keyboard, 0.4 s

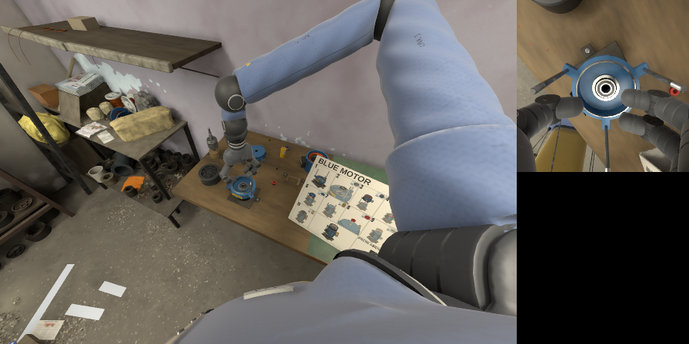R -75 577 469, -1 100 1, 86 0 50, 40, tips 0 -33 161, 15 29 160, -15 29 160. Base. Head -20 49. Camera 712, 0 76 65, 100 0 0

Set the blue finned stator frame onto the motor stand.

> d1 r24 e3 z40 thumb 0 -27 17 index 0 22 16 middle 0 22 16
